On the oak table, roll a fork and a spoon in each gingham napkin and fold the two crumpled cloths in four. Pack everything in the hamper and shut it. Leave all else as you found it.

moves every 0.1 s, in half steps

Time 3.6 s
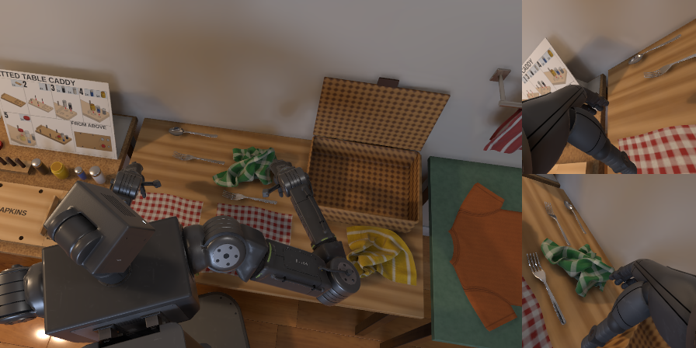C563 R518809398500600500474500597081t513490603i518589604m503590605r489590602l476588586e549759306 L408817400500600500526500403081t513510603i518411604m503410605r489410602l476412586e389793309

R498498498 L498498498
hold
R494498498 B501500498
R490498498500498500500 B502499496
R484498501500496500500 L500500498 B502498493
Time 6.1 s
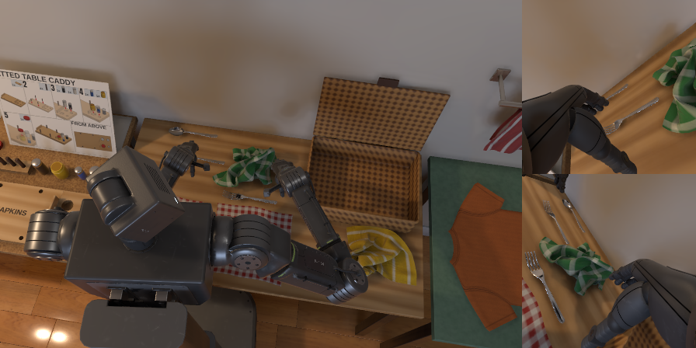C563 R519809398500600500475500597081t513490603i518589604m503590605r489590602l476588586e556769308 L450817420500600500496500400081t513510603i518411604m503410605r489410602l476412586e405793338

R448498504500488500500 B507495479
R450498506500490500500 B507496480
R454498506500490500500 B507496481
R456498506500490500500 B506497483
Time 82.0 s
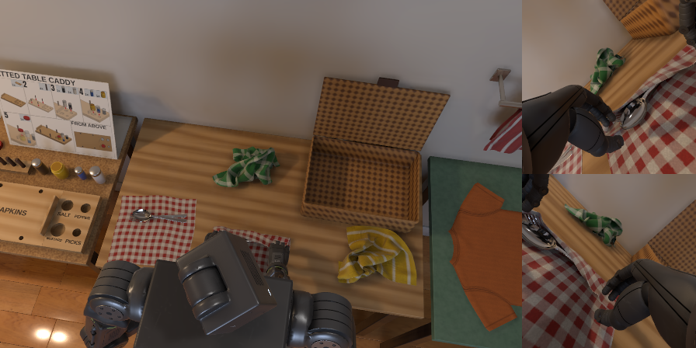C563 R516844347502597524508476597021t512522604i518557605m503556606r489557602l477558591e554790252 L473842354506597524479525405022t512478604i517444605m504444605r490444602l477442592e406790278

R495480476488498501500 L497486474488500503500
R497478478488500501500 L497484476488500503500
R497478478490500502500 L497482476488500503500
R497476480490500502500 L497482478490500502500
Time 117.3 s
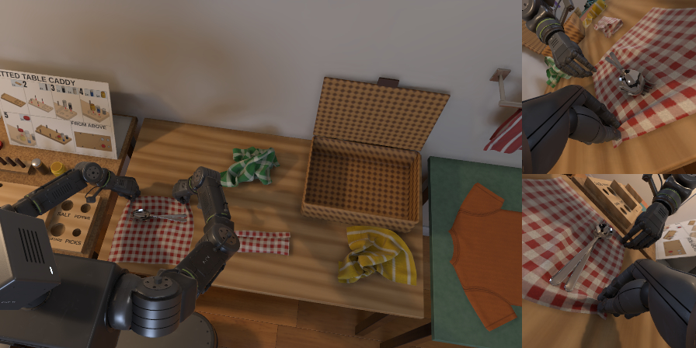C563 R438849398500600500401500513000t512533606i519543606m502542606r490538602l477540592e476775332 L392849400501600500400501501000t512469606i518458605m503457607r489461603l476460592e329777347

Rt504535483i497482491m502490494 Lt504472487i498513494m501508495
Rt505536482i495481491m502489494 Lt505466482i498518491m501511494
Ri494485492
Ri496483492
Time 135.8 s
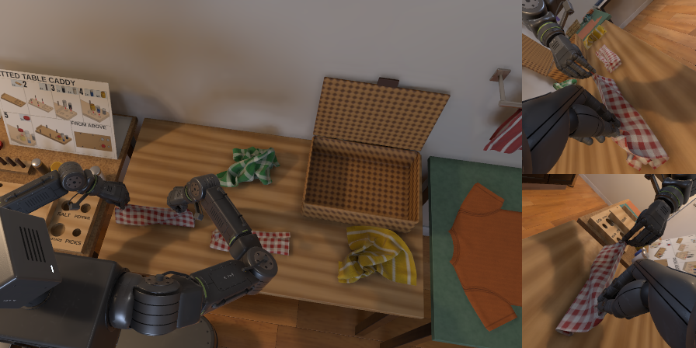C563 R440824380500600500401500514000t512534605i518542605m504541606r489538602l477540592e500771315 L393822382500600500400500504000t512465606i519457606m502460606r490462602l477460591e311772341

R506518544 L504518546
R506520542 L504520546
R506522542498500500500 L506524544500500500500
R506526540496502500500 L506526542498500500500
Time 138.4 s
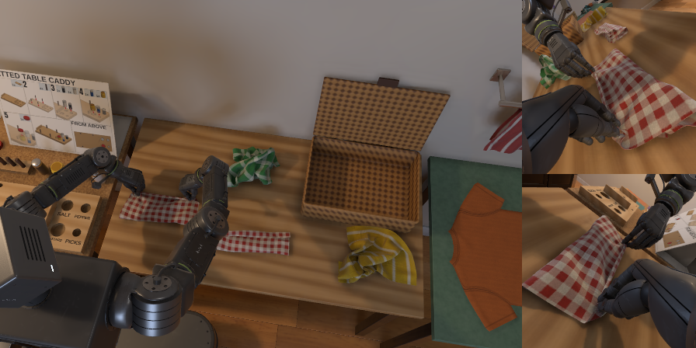C563 R443847400498599486401500514000t512534605i518542605m504541606r489538602l477540592e469768341 L396847404498599486400499506000t512464606i519457606m502460606r490462602l477460591e342773355

R500496494
hold
hold
hold
hold
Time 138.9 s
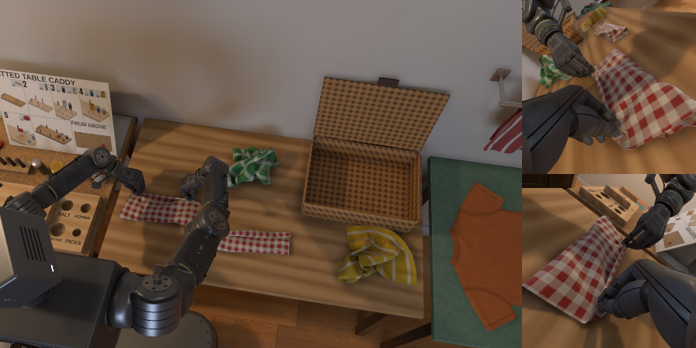C563 R443847400498599486401500514000t512534605i518542605m504541606r489538602l477540592e469769341 L396847404498599486400499506000t512464606i519457606m502460606r490462602l477460591e342773355

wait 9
R500498496
R500498498 L498500500
R500500500 L498502502
R502500500 L500504502
R502502500 L500504502
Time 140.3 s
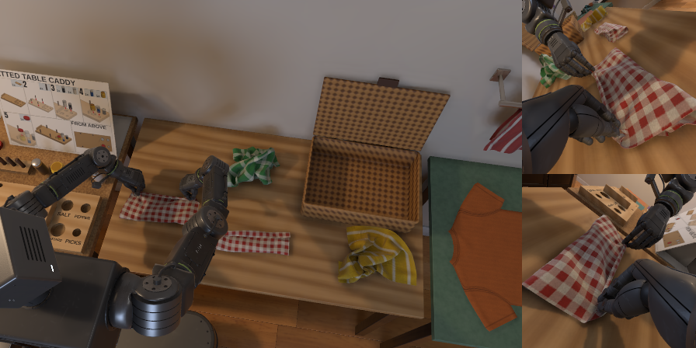C563 R443848400498599486401500514000t512534605i518542605m504541606r489538602l477540592e468768342 L396847405498599486400499506000t512464606i519457606m502460606r490462602l477460591e343773355

L500504500
L498502500
R500498498 L498502500
R500498496
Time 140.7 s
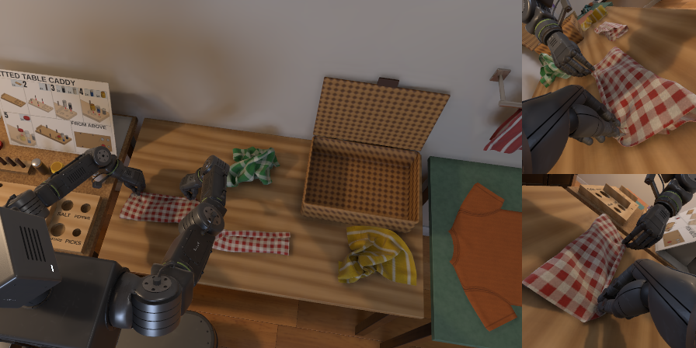C563 R444848401498599486401500514000t512534605i518542605m504541606r489538602l477540592e466766344 L396848406498599486400499506000t512464606i519457606m502460606r490462602l477460591e345773355

hold
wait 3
L500498496
L500498494
hold
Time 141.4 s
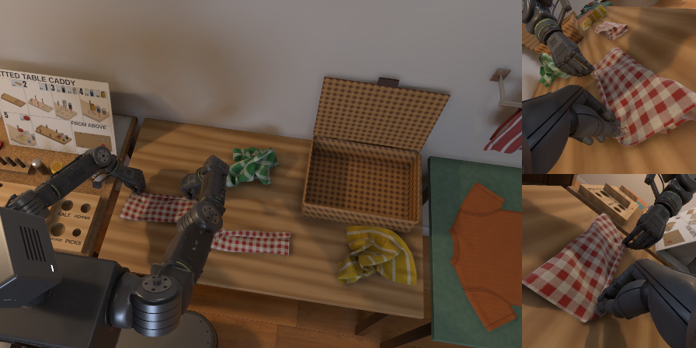C563 R444848401498599486401500514000t512534605i518542605m504541606r489538602l477540592e465766344 L396848406498599486400499506000t512464606i519457606m502460606r490462602l477460591e345773356

hold
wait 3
R504496496t504530484i498484492m501491495r500501501l500501500 L498496498t505467484i497517492m502509495r500499500l499499501
Rt502516492i499496498m500500498r500508501l498507501 L496496498t503482492i498505497m501500497r499493501l498494501
R506494496t501496498i500509500m500511500r500517501l498515501 L494494500t501505498i499492499m500488499r499487501l498485501
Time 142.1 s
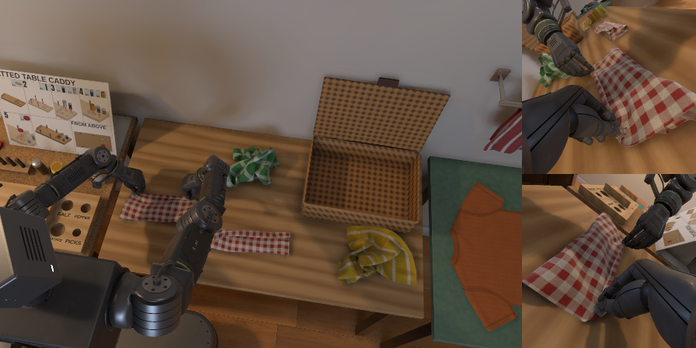C563 R444848401498599486401500514000t512535605i518543606m502540606r489540602l477541592e464766345 L396848405498599486400499506000t512463605i519455606m505458607r489460602l476459592e344773355

R506494496t501485500i500515501m501514500r500519500l500519500 L494496500t501513500i499487500m499486500r499482500l500481500
R506494496t501483500i500516500m501514499l501516499e492490508 L494496500t500520499i499484499m500484499
R506494496i500512500m501511500l502508499 L494496500i500489500m500490500r501491499
R506492496t500495500i500504499 L494494498t500508499i500496499m500495499l501497499
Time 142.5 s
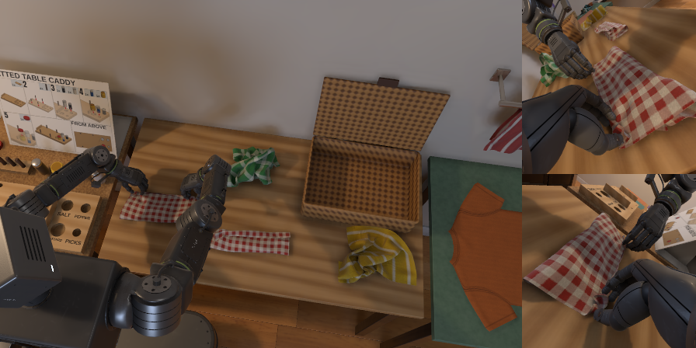C563 R445848401498599486401500514024t513520604i518559606m503556605r489558602l477561592e464765345 L395848406498599486400499506025t513479604i518440605m503442605r489443602l476440592e344772356

R504492496m500503500 L494494498t500502500i500501500m500499500r501498500
R504494496 L496496498
Lt500498500i500499500r500501500l500501500
Lt500494499i500502499m500502499r500505500l500504500
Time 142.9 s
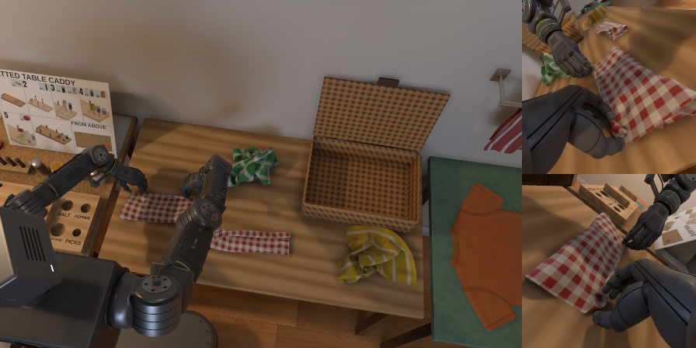C563 R446848401498599486401500514027t513519604i518559605m503559605r489559602l477561592e464764346 L394847406498599486400499506027t513481604i518441605m503440605r490441602l477440591e344772356

Lt501489498i500504499m500503499
hold
Li500503500m500502500
Lt500499500r500501500l500502500
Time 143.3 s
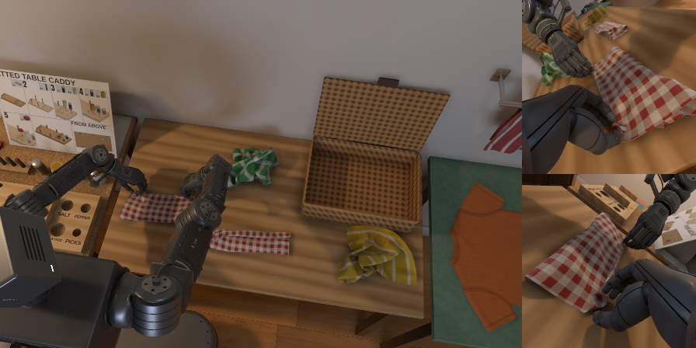C563 R446848402498599486401500514027t513519604i518559605m503559605r489559602l477561592e464764346 L394847406498599486400499506014t514471602i518445604m503443604r490446602l476443591e344772356

Lt499502501r500502500
R498496494 Lt499503501i500499500l500503500
Lt499503501m500501500r500502500
Lt500503501
Li500499501
Lt500502501
hold
Lr500501500l501501500
Li500501500
R500488496t500494500i500506500m500506500r500507500l500506500 L500492498t500502500i500499500m500499501r500499500l500499501
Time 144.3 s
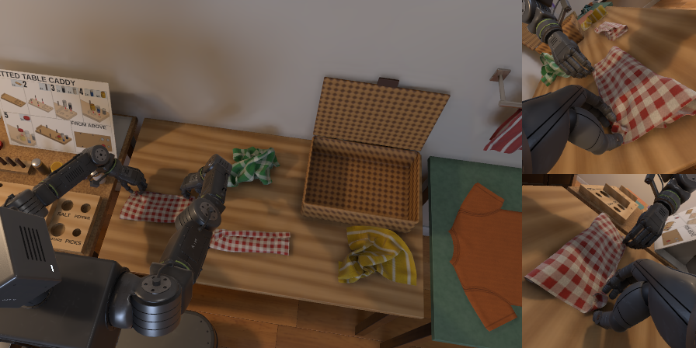C563 R446848401498599486401500514027t513519604i518559605m503559605r489559602l477561592e464764346 L394847406498599486400499506019t513476604i518443605m503445605r490449602l477447591e344772356

R500476494t500489500i500511500m500512500r501511500l500512500 L500480496t500509500i500492500m500491501r500489501l499490502
R500464490500502500500t500486500i500514500m500514500r501511500l500512500 L500468494500498500500t500518500i500484500m500485501r500481501l499482501
R497454484500506500500r500510500 L502456490t500519500i500483500m500483500r500478500l500479499
R495456478502512500500 L501458486500492500500m500488500r500485499l501487498
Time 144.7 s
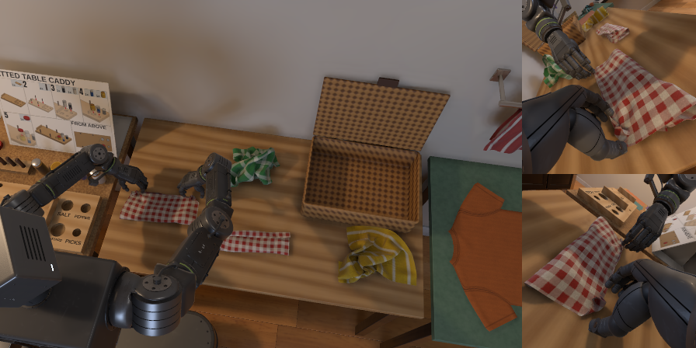C563 R446844401498599486401501515053t513507604i518572605m503572605r490571603l477573592e473768340 L394844406498599486400499506046t513490605i518430606m503432606r490433603l476431593e340773355

R493464478502522500500 L501466484502482500500r500492499
R493476480502532498500l500501500 L503476482502474502500l501497499
R493482482502536498500 L505484480504468502500
R493486480504538498500l500501500 L505488480504466502500
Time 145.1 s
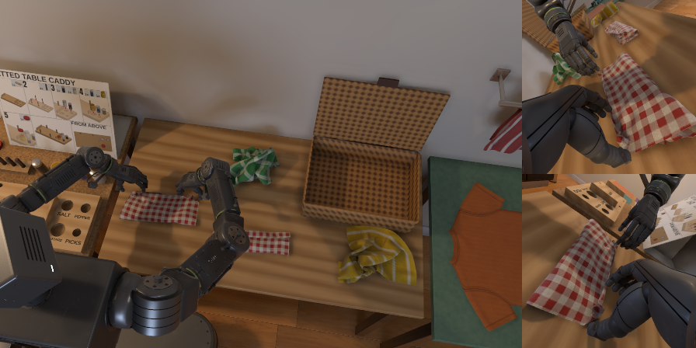C563 R445839398498599487404502529057t513505604i518574605m503574605r489574603l477575592e484772331 L395839404499599487400498494059t513497605i518425606m503426606r490425602l477423591e332774351

R493490480504538498500l500501500 L507490478504466500500
R493490478504540498500 L507490476504466500500
R493492478504540498500 L507490476504466500500
R493490478504540498500 L507490476504466500500
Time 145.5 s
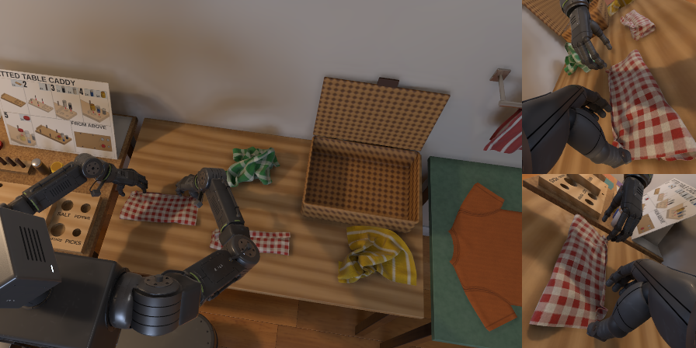C563 R444838395497599489413503549057t513504604i518574605m503574605r489574603l477575592e490774323 L396838400500599490403498475059t513497604i518425606m503425606r490425602l477423591e326776346

R493490478504538498500 L507490478504466502500
R493490478504538498500 L507490478504466502500e479508477
R493492480502538498500 L507492478504466502500e483508477
R493492480502540498500 L507492478504466502500
